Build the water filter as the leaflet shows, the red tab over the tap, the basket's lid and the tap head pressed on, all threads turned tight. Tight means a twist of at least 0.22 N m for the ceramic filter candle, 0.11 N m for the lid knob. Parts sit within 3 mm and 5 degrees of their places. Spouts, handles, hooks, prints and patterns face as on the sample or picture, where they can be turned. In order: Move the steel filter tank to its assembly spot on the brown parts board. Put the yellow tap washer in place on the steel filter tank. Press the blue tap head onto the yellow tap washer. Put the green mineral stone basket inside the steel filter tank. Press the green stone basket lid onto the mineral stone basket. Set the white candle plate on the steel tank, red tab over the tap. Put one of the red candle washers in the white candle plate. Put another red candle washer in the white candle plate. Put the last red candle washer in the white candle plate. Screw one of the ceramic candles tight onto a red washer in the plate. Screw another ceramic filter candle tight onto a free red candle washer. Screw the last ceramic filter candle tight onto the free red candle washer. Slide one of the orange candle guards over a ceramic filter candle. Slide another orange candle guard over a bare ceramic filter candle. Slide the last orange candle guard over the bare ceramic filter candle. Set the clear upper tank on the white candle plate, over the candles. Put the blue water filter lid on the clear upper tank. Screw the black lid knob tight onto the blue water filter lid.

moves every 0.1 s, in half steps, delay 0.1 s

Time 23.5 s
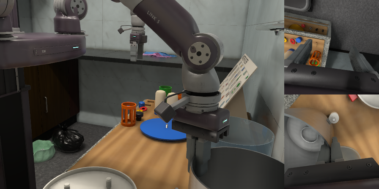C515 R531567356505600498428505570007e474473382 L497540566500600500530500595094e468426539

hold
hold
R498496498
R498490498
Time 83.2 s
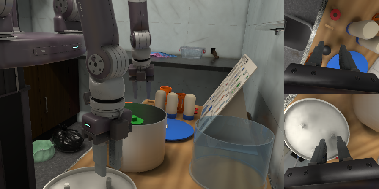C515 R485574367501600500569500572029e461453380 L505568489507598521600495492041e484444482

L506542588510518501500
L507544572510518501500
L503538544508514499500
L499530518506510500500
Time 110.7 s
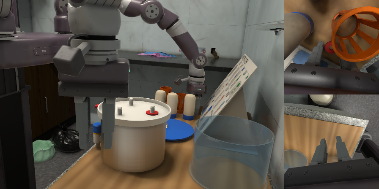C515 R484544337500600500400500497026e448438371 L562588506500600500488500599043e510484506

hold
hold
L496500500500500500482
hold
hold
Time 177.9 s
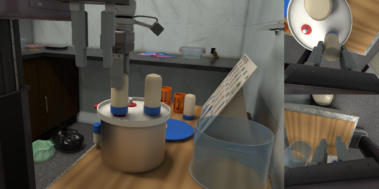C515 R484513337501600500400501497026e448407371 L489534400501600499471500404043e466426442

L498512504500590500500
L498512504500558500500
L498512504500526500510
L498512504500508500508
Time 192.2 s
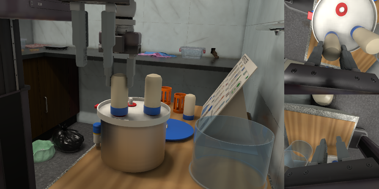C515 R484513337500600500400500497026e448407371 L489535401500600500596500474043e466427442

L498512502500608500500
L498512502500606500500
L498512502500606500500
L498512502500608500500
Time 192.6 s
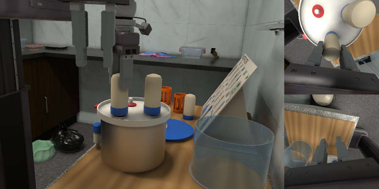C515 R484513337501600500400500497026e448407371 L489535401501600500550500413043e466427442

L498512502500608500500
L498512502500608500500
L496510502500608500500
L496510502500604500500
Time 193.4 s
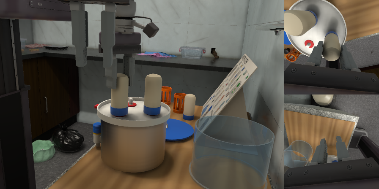C515 R484513337501600500400501497026e448407371 L489535400501600500428500431043e466427442

hold
L498498502
L496496504500498500500
L496492504500486500500
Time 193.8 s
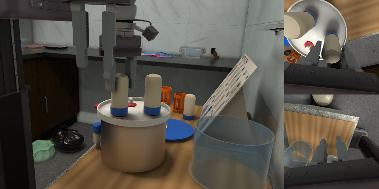C515 R484513337500600500400500497026e448407372 L489537400500600500426500433051e466428442

L498488502500466500500
L500490500500436500500
L500496500500408500500
L500498502500396498500
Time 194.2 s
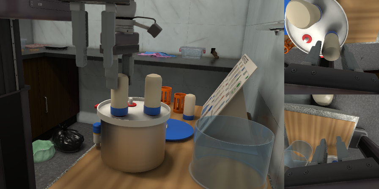C515 R484513337500600500400500497026e448407372 L489535400500600500453500412051e466427442

L498498504500396498500
L498498504500396500500
L498498504500394500500
L498498502500394500500
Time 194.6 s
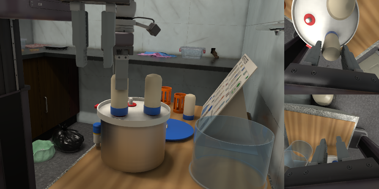C515 R484513337500600500400500497026e448407372 L489535401500600500529500404051e465426442

L498500502500394500500
L498500502500394500500
L498498502500394498500
L498498502500394498500
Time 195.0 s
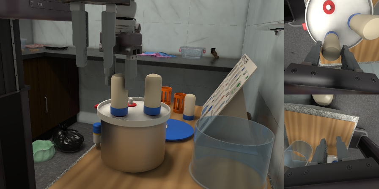C515 R484513337500600500400500497026e448407372 L489535400500600500589500454051e466427442

L498498504500396500500
L500498504498396500500
L500498502498394500500
L498498502500394500500
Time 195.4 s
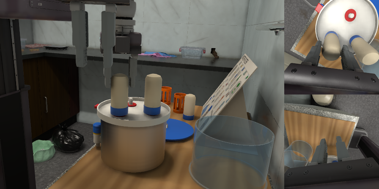C515 R484513337500600500400500497026e448407372 L489535401501600500596499529051e465426442

L498498502500394500500
L498498502500394500500
L498498504500394500500
L498498504500396500500
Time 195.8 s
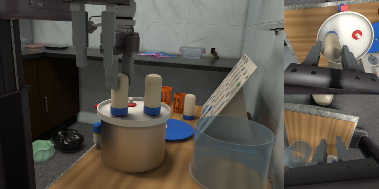C515 R484513337500600500400500497026e448407372 L489535400500600500546500589051e465426442

L498498502500396500500
L498498502500394498500
L498498502500394498500
L498498504498394500500
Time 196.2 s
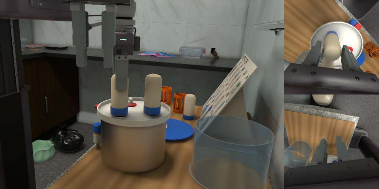C515 R484513337500600500400500497026e448407372 L489535400501600500480500598051e465427442

L498500504498394500500
L500500502500394500500
L500498502500396500500
L498496502500396498500
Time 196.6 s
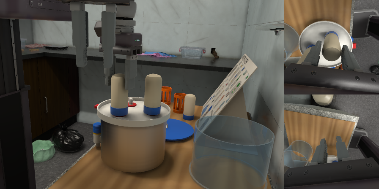C515 R484513337500600500400500497026e448407372 L489535400500600500411500546051e466427442

L498498502500398498500
L498498502500416500500
L498498504500440500500
L498498504500468500500
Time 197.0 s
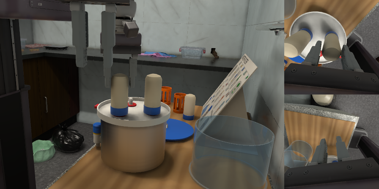C515 R484513337500600500400500497026e448407372 L489535400500600500402500481051e466427442

hold
L498498502498498500500
L498498502498500498488
hold
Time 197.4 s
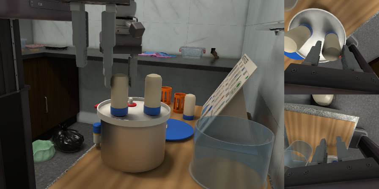C515 R484513337500600500400500497026e448407372 L489535401500600500404500472051e466426442

L498498502500500500500
hold
hold
L498498502500500500495
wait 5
L500498500
hold
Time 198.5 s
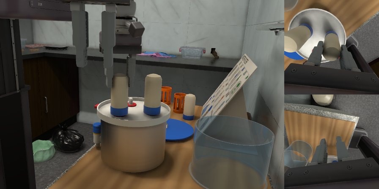C515 R484513337500600500400500497026e448407372 L489535400501600500404500472043e465426442

hold
hold
L498506502500516500500
L498514502500536500500
L498514502500564500500
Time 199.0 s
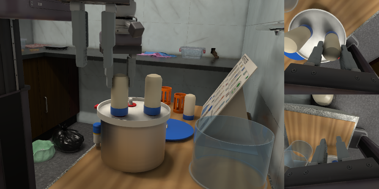C515 R484513337500600500400500497026e448407372 L489535400501600500404500473043e465427442

L498516504500590500500
L498514504500602500500
L498514504500604500500
L498514504500604500500
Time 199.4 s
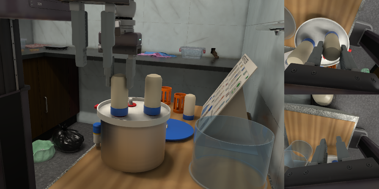C515 R484513337500600500400500497026e448407371 L489535400501600499406501534043e466427442

L498514504500604500500
L498514504500604500500
L498514504500604500500
L498514504502604500500
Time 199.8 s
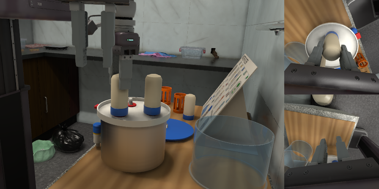C515 R484513337501600500400501497026e448407371 L489535400501600499447501585043e466427442

L498514504502604500500
L498514502500604500500
L498514502500604500500
L498514502500604500500
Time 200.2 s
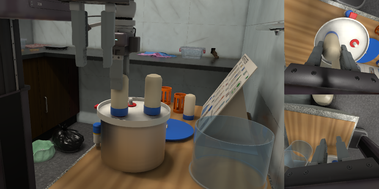C515 R484513337501600500400501497026e448407371 L489535400501600500530500595043e466427442

L498514502500604500500
L498514502500604500500
L498514502500604500500
L498514502500604500500
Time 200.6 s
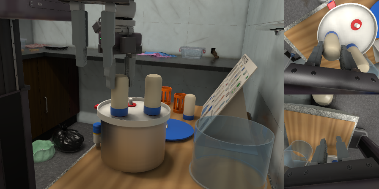C515 R484513337501600500400501497026e448407371 L489535400501600499588500548043e466427442

L498514502500604500500
L498514502500604500500
L498512502500604500500
L498512502500604500500
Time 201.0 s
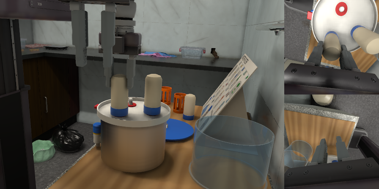C515 R484513337501600500400501497026e448407371 L489535400500600499599499483043e466427442

L498512502500600500500
L498512502500582500500
L498512502500560500500
L498512502500534500500
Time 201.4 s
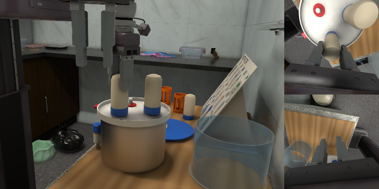C515 R484513337501600500400500497026e448407371 L489535400500600499557499418043e466427442

hold
hold
L498506502500502500500
L498500502500500500500
L498498504500498500500
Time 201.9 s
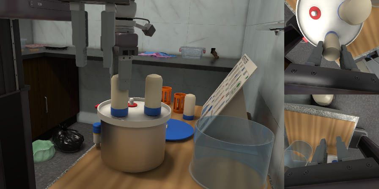C515 R484513337500600500400500497026e448407371 L489536400500600500546500411043e466427442

L498498506500496500500
hold
hold
hold
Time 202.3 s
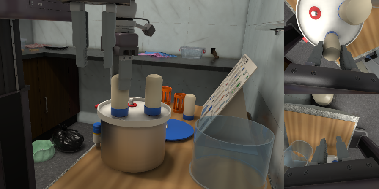C515 R484513337500600500400500497026e448407372 L489536400500600500547499412043e466427442

L498498504500498500511
hold
hold
hold
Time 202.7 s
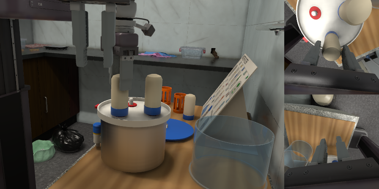C515 R484513337500600500400500497026e448407372 L489535400500600500548499412054e466427442

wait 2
L498486502
L498470504
L498448504
L503434508500496500500
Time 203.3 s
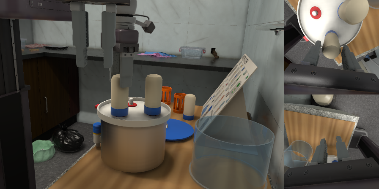C515 R484513337500600500400500497026e448407372 L489534400500600500548499412054e465425443

L518438531500488500500
L538454558500480500500
L553486577500478500500
L562514586502480500500
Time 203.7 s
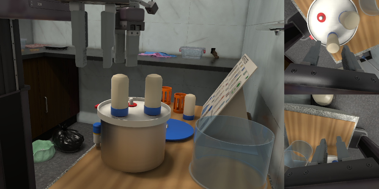C515 R484513337500600500400500497026e448407372 L493521406501600499555499416054e466414449

L564528590502482500500
L564530590502482500500
L562532590500482500500
L562532590500482498503
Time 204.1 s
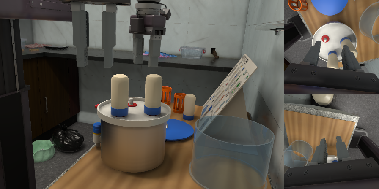C515 R484513337500600500400500497026e448407371 L507525424500600500566500425054e476414457

L562532590502482498500
L564532590502484498500
L564532590500482498500
L564530590500482498500
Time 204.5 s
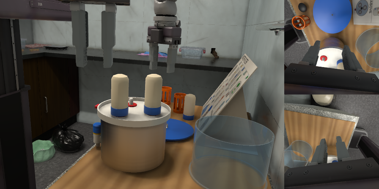C515 R484513337501600500400501497026e448407371 L520532443500600500575500434057e486419467

L564530590502482500500
L564532590502482500500
L564532590500482498500
L564532590500482498500
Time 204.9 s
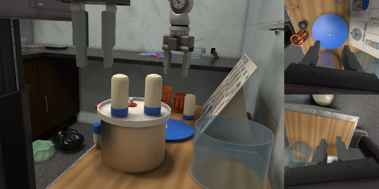C515 R484513337501600500400501497026e447407371 L534539462500600500583500445057e496425478

L564532590500484498500
L562536586502484498500
L553544575502482498500
L540552558502482498500
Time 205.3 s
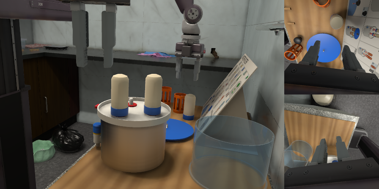C515 R484513337501600500400501497026e447407371 L546545478500600499589500454057e503436490

L522548533500488498500
L507536514500492498500
L498518502
L496506500
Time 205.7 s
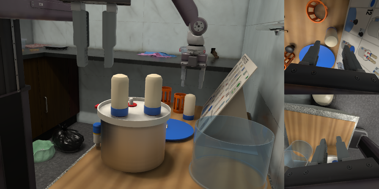C515 R485513337500600500400500497026e447407371 L554555488500600499593500464057e507447495

hold
hold
L500510502
L500526502
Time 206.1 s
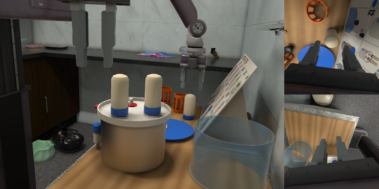C515 R484513337500600500400500497026e447407371 L554556488501600500594499465057e507448494

L498546502
L498558502
L498550502
L498534502
